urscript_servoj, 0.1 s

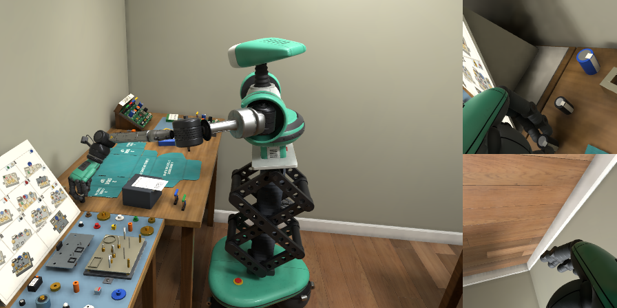R joints -22 8 0 48 0 -79 40, -200 -287 452, -95 32 -1, -20 -63 -75, 96, tips 15 -12 123, 21 106 124, 4 106 125, -13 107 122, -28 104 102. L joints 97 37 -106 55 60 -69 87, 688 391 831, 0 1 -100, -54 -84 -1, 10, tips 15 -32 124, 24 -57 126, 6 -58 125, -10 -40 62, -21 -40 55. Torso joints 210. Base. Camera 126 1507 1546, 2 -91 -41, -100 -6 7
servoj([-0.3771, 0.1400, -0.0066, 0.8407, -0.0022, -1.3822, 0.7056]) # right
rq_move(0) # right
set_thumb([0.015, -0.012, 0.123]) # right
set_index([0.021, 0.106, 0.124]) # right
set_middle([0.004, 0.106, 0.125]) # right
set_ring([-0.013, 0.107, 0.122]) # right
set_little([-0.028, 0.104, 0.102]) # right
servoj([1.6964, 0.6446, -1.8476, 0.9579, 1.0398, -1.2043, 1.5198]) # left
rq_move(228) # left
set_thumb([0.015, -0.032, 0.124]) # left
set_index([0.024, -0.057, 0.126]) # left
set_middle([0.006, -0.058, 0.125]) # left
set_ring([-0.010, -0.040, 0.062]) # left
set_little([-0.021, -0.040, 0.055]) # left
set_torso([0.210])
set_base([0.000, 0.000, 0.0000])

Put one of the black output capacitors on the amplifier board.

servoj([1.7194, 0.6567, -1.8373, 0.9775, 1.0422, -1.2302, 1.5076]) # left
rq_move(255) # left
set_thumb([0.016, -0.042, 0.121]) # left
set_index([0.023, -0.051, 0.123]) # left
set_middle([0.006, -0.053, 0.123]) # left
set_ring([-0.010, -0.040, 0.059]) # left
set_little([-0.021, -0.040, 0.054]) # left
set_base([0.000, 0.000, 0.0004])
